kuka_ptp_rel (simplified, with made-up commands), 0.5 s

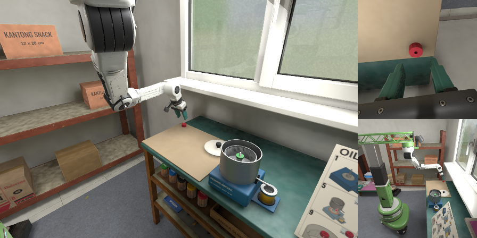R joints -72 43 74 74 -42 -66 2, 862 231 88, 39 2 -92, -4 100 0, 47. Torso joints 525. Base. Camera 91 -445 562, 66 61 -43, 67 -74 -2

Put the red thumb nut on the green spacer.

PTP_REL {A1 7.01, A2 -1.08, A3 -3.18, A4 -13.01, A5 -0.57, A6 8.43, A7 4.37}
